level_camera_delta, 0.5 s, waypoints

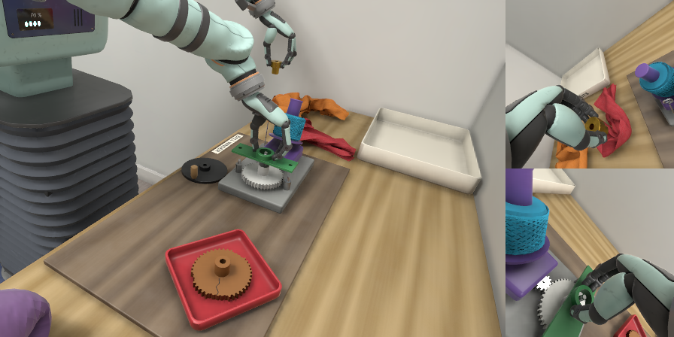R 63 283 541, 0 100 0, 90 0 -43, 30, tips 12 14 104, 18 55 105, 3 57 105. L 80 169 793, 0 100 0, -100 0 4, 21, tips 13 -21 105, 18 -53 105, 3 -55 105. Base. Camera 1141, 6 52 85, 99 -11 0

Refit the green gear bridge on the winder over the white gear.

R500510500500500500485t501510499i500494498m500498499 L500500500500500500486t501485496i499508497m500505498 B500500500
